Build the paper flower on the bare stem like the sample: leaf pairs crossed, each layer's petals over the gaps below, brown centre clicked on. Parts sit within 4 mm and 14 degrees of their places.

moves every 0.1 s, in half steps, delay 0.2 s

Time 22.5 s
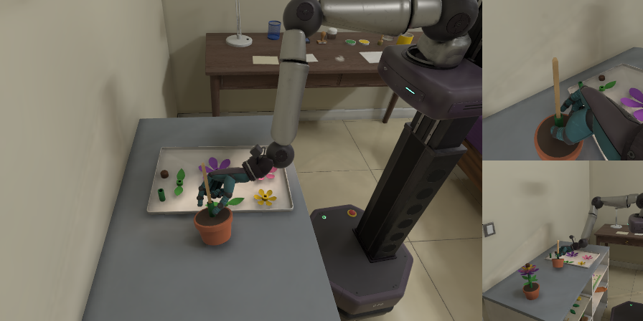C542 R480656384457556429415500552021t518521625i515570626m507544574r490541566l478539560e540557455

R431520638518504489500t500500499
R433520636522504486500t501499500
R436520633522504486500
R444518622520504488500
R459514601515504491500
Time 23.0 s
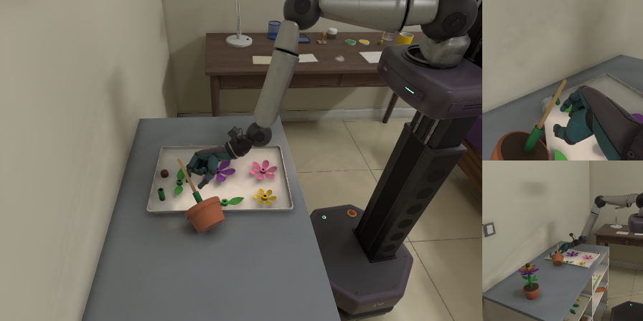C542 R467662411459564435416500554017t515525624i515570626m507544574r490541566l478539560e542556466

R474510574
R488506545
hold
R499500506
hold
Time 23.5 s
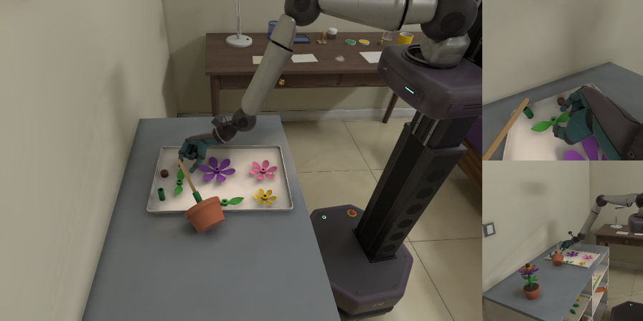C542 R459665430461572442417500556018t515524624i515570626m507544574r490541566l478539560e543555471

hold
hold
R497508492
R491518485
R486532476
R483540473
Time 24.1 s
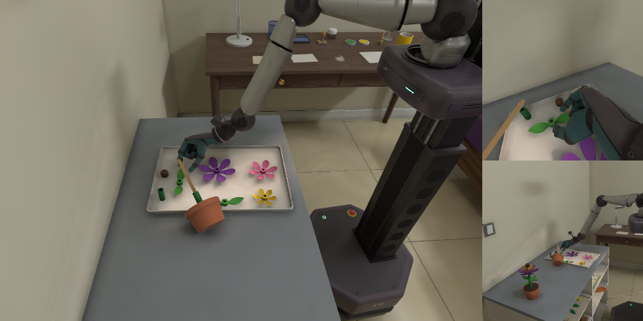C542 R459666430461572442417500556018t515524624i515570626m507544574r490541566l478539560e543556471

R481540471
R483536475
R486528480
R491520485
R496512491
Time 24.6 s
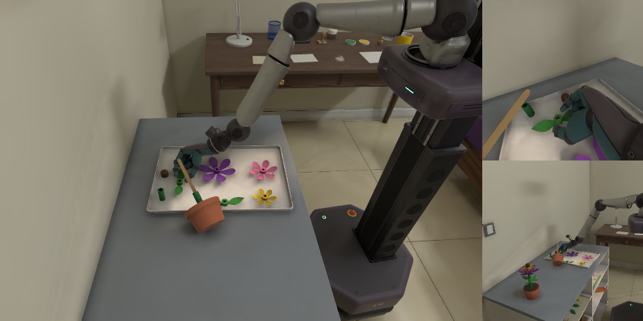C542 R455673425461572442417500556018t515524624i515570626m507544574r490541566l478539560e542564466

hold
hold
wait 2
R500500502t500505500i500495500
R501498504
Ri500494500
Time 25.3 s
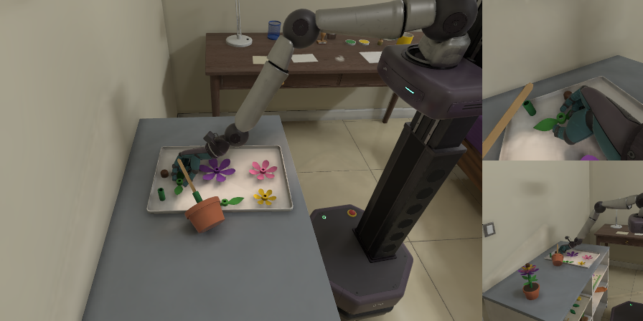C542 R454675424461572442417500556018t515524624i515570626m507544574r490541566l478539560e542567463

Rt500504500i500494500
Rt500504500i500494500
Ri501494500
Rt500503499i501496499l500500499
Rt500505499i501494498m500500497r500500497l501500497
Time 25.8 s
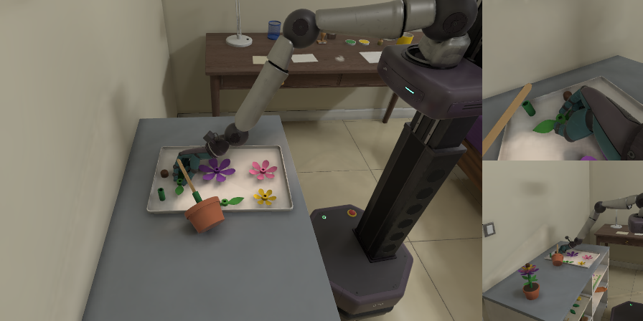C542 R454675424461572442417500556009t515530625i515563626m507544574r490541566l478539560e542567463

Rt501508498i501493498
Ri501493498m500500497
Rm500500497r500500497l500500498
hold
Rm500500497l500501498
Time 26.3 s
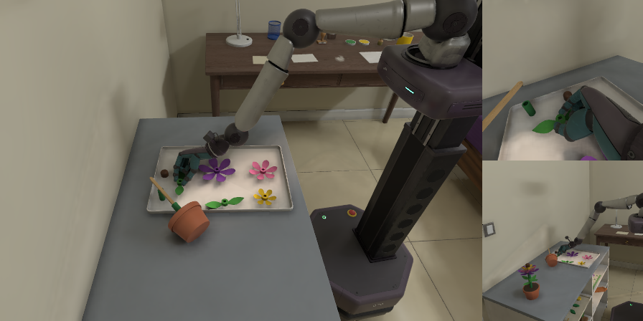C542 R454675424461572442417500556008t515530625i516561626m507544571r490540563l479539557e542567463

Rr499501498
hold
hold
hold
hold
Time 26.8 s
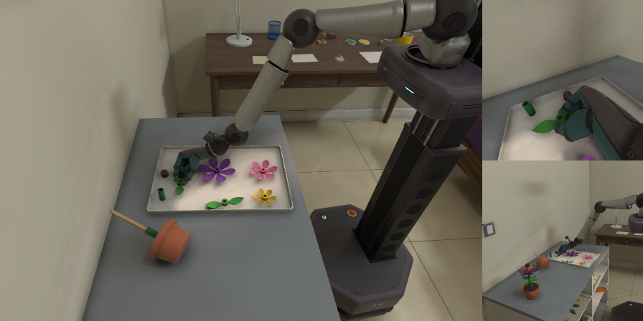C542 R454675424461572442417500556008t515530625i516561626m507544568r490541560l479540555e542567463

hold
hold
hold
hold
R504482497
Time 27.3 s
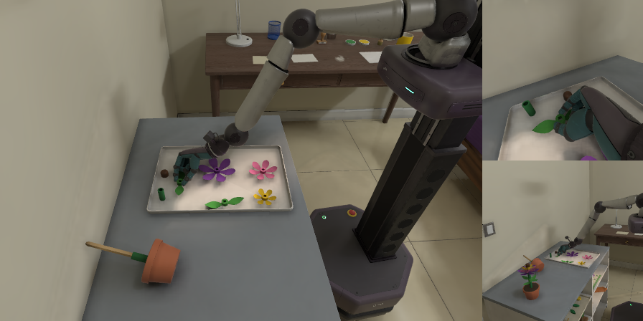C542 R454675424461572442417500556008t515530625i516561626m507544568r490541560l479540555e542567463

R505460493
R509428484
R516404473
R521386460
R526378451
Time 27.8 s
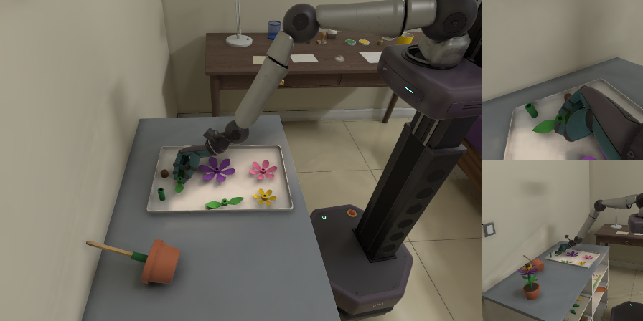C542 R454671423461572442417500556008t515530625i516561626m507544568r490541560l479540555e542563463

R530374442
R533376435
R538378428
R539382424
R543388419
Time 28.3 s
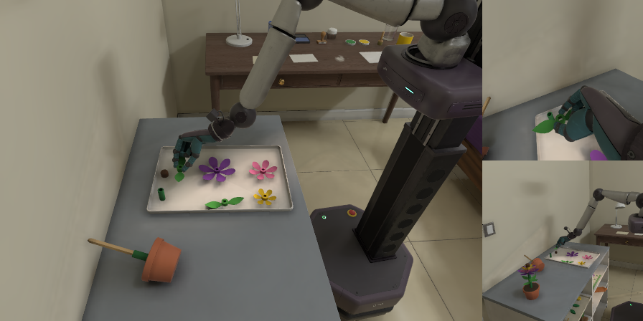C542 R459648414461572442417500556008t515530625i516561626m507544568r490541560l479540555e541539458

R546394415
R551402408
R554412401
R556426395
R559442388
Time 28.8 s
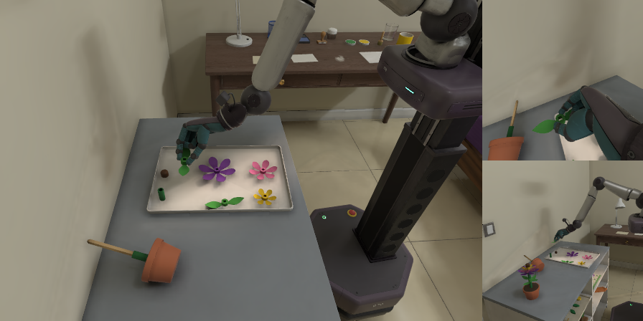C542 R467627398461572442417500556008t515530625i516561626m507544568r490541560l479540555e547518446

R559464388
R558486392
R549502410
R537508433
R523508459
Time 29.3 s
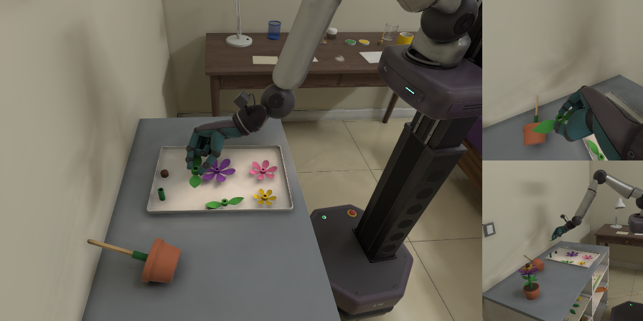C542 R477617377461572442417500556008t515530625i516561626m507544568r490541560l479540555e553509430

hold
hold
hold
hold
hold
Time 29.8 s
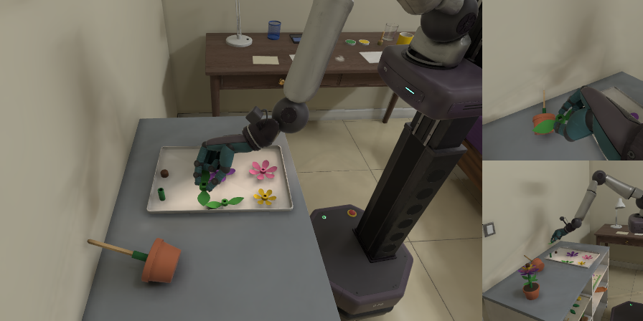C542 R482618368461572442417500556008t515530625i516561626m507544568r490541560l479540555e554510424

hold
hold
R501496504
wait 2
B502504500
B507515500
B513530500
B518541500
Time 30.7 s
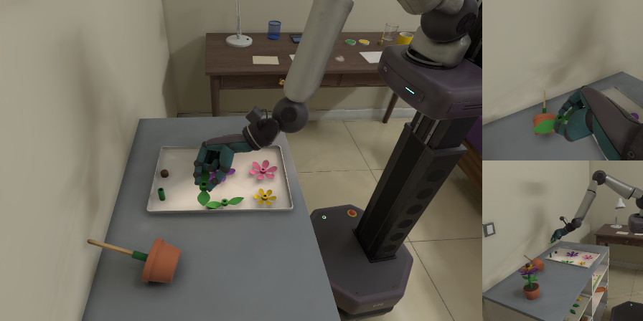C542 R482618368461572442417500556008t515530625i516561626m507544568r490541560l479540555e554510424

B519544500
B517538500
B511524500
hold
hold
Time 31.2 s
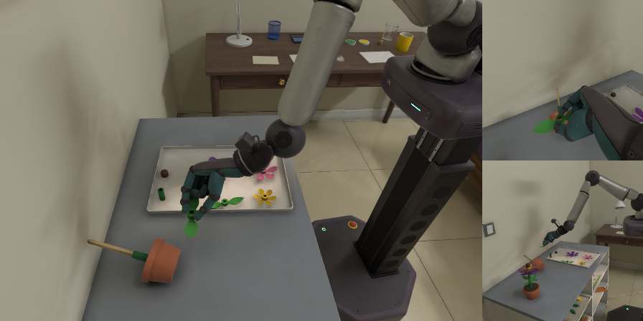C542 R477619347461572442417500556008t515530625i516561626m507544568r490541560l479540555e550510404

hold
hold
hold
Rt502507498m500500499
hold
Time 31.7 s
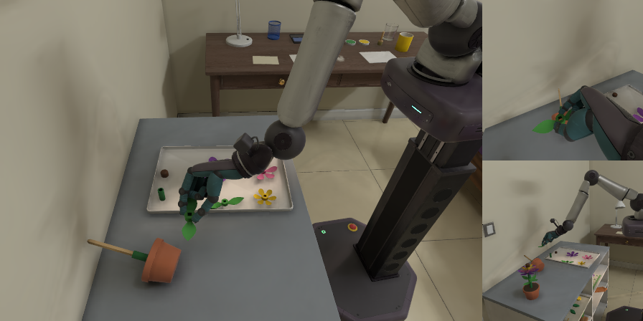C542 R477618346461572442417500556008t515530625i516561626m507544568r490541560l479540555e549510402

hold
R498500521
R491506538
R482512570
R474516596
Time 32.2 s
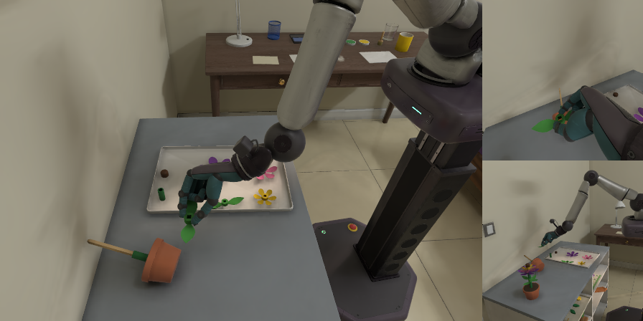C542 R476618346461572442417500556008t517530624i516561626m507544567r490541560l479540555e549510402

R470518619
R466520630
R465522634
R465524636
R463524637
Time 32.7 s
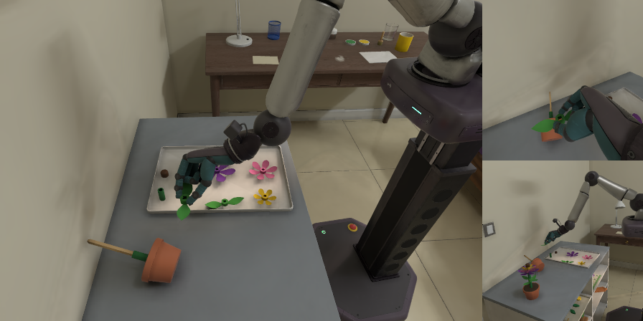C542 R471621363461572442417500556008t517530624i516561626m507544567r490541560l479540555e546511413

R464524638
R464522638t499507499
R466524638
R463522637
R463522637
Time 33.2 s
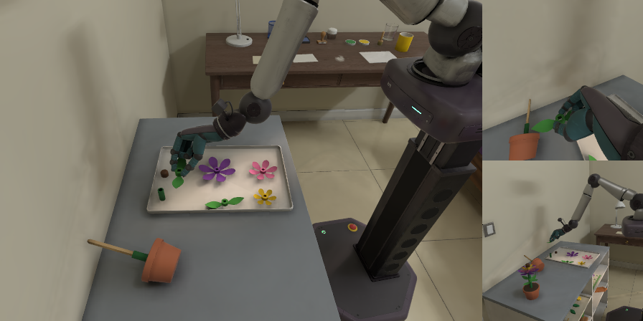C542 R464626389461572442417500556008t517530624i516561626m507544567r490541560l479540555e543515433

R465522632
R469520623
R473516602
R481512578
R488506549
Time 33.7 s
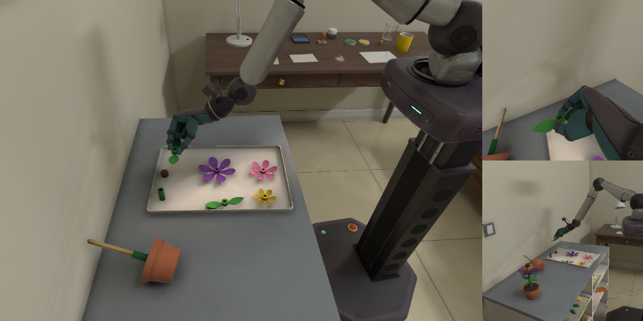C542 R457631414461572442417500556008t515530625i516561626m507544567r490541560l479540555e544523453

R496504525
hold
hold
hold
hold
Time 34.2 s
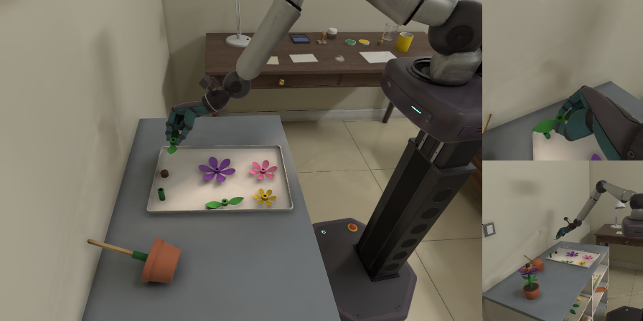C542 R454632424461572442417500556008t515530625i516561626m507544567r490541560l479540555e546527461

hold
hold
R504498497
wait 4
R502502500
R502512500e500516502
R502526500e500532502
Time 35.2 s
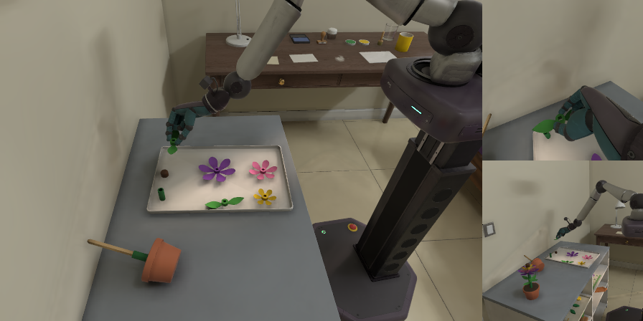C542 R454633424461572442417500556008t515530625i516561626m507544567r490541560l479540555e546527461

R502544500e500548502
R502558500e498562500
R502572500e496574501
R502570500e496572501
R502564500e498568500
